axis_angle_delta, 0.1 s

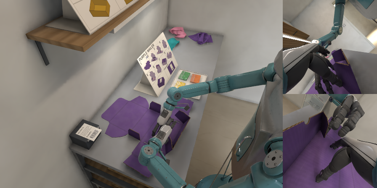R 508 10 793, 2 3 -100, 18 98 3, 96, tips 16 -16 122, 21 106 124, 3 113 124. L 452 51 859, -1 -67 -75, 2 75 -67, 96, tips 13 11 123, 21 -105 124, 4 -106 126. Base. Camera 279 606 1667, 38 -62 -68, -86 -50 -2

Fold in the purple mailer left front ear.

right position: -0.3 -0.5 -1.7; rotation: -0.79 0.58 0.20 1.9; gripper: 9.5; thumb: -0.2 1.5 0.3; index: 0.0 0.0 0.0; middle: 0.2 -1.7 0.3
left position: -1.6 -1.0 -0.7; rotation: -0.11 0.25 -0.96 2.6; thumb: 0.2 -0.1 0.1; middle: 0.0 0.1 0.0
base: 0.0 0.0 0.0
